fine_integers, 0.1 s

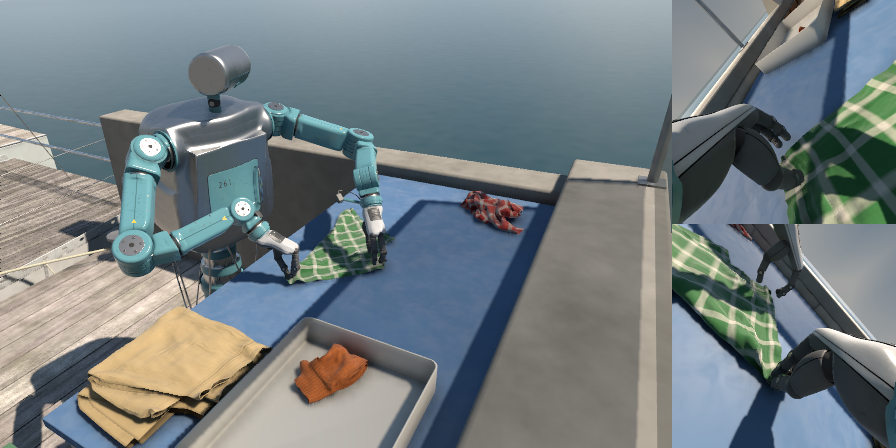R 473 -93 24, 10 3 -99, 92 38 11, 0, tips 15 40 124, 22 51 126, 3 47 124. L 613 108 42, 2 -2 -100, -82 57 -3, 48, tips 14 -15 124, 22 -78 127, 3 -78 126. Base. Camera 1313 -856 752, -58 67 -46, 76 65 -3
47349,-9297,2435,17139,25495,1312,0,1469,3964,12399,2178,5089,12586,284,4693,12402,61297,10769,4185,-14523,27727,-389,4801,1359,-1516,12380,2241,-7823,12658,311,-7809,12599,0,0,0

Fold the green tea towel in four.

47346,-9296,2427,17139,25494,1308,0,2021,7442,10547,1779,2397,11158,526,3763,11839,61092,10663,4184,-14544,27766,-271,4720,1407,-1574,12366,2173,-7771,12577,412,-7709,12499,-2,0,-1
